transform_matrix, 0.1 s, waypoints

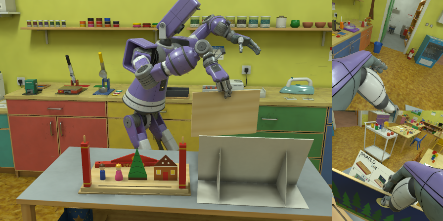R 641 -308 382, 18 23 -95, 77 -63 -1, 0, tips 16 38 124, 24 53 125, 7 52 125, -10 43 56. L 478 245 513, 64 -40 -65, -53 -85 0, 96, tips 15 12 123, 21 -106 124, 4 -106 125, -13 -107 122. Base. Camera 1322 -1578 704, -60 75 -27, 78 62 0
right matrix: 0.608 0.773 0.183 0.641 0.737 -0.635 0.234 -0.308 0.297 -0.008 -0.955 0.382; gripper: 0.000; thumb: 0.016 0.038 0.124; index: 0.024 0.053 0.125; middle: 0.007 0.052 0.125; ring: -0.010 0.043 0.056
left matrix: 0.553 -0.533 0.641 0.478 -0.351 -0.846 -0.401 0.245 0.756 -0.003 -0.655 0.513; gripper: 0.096; thumb: 0.015 0.012 0.123; index: 0.021 -0.106 0.124; middle: 0.004 -0.106 0.125; ring: -0.013 -0.107 0.122
base: 0.000 0.000 0.000

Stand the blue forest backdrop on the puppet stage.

right matrix: 0.605 0.773 0.191 0.639 0.737 -0.634 0.234 -0.309 0.302 0.000 -0.953 0.382; thumb: 0.021 0.082 0.096; index: 0.019 0.032 0.113; middle: 0.004 0.027 0.108
left matrix: 0.553 -0.531 0.642 0.477 -0.349 -0.847 -0.400 0.245 0.757 -0.003 -0.654 0.513
base: 0.025 0.048 0.091
